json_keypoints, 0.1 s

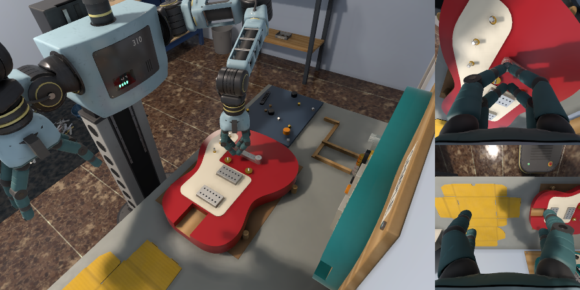R 353 -361 321, 0 0 -100, 0 100 0, 112, tips 19 -66 131, 19 66 131, -19 66 131, -19 -66 131. L 429 65 80, 5 -6 -100, 83 56 1, 2, tips 18 9 132, 19 -9 132, -19 -7 132, -19 7 132. Base. Camera 776 -415 684, -47 53 -71, 80 60 -7
{"right": {"points": [353.4, -361.5, 441.0, 353.3, -427.1, 320.9, 353.3, -295.4, 321.1], "thumb": [18.6, -65.9, 131.1], "index": [18.6, 65.8, 131.2], "middle": [-18.6, 65.7, 131.2], "ring": [-18.6, -65.8, 131.2]}, "left": {"points": [422.8, 72.5, 199.4, 437.9, 71.2, 79.9, 420.0, 59.0, 79.7], "thumb": [18.3, 8.5, 132.2], "index": [18.6, -9.3, 131.9], "middle": [-18.6, -6.8, 132.0], "ring": [-18.6, 6.8, 132.1]}, "base": [0.0, 0.0, 0.000]}

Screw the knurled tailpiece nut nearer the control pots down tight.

{"right": {"points": [354.0, -361.3, 440.8, 353.9, -427.1, 320.7, 353.9, -295.4, 320.8], "thumb": [18.6, -65.8, 131.2], "index": [18.6, 65.7, 131.2], "ring": [-18.6, -65.7, 131.2]}, "left": {"points": [418.2, 72.4, 193.9, 427.4, 61.4, 74.3, 407.4, 62.4, 74.4], "thumb": [18.3, -2.0, 126.1], "index": [18.6, 5.5, 123.4], "middle": [-18.6, 9.3, 123.0], "ring": [-18.6, -9.2, 123.1]}, "base": [0.2, 0.0, 0.000]}
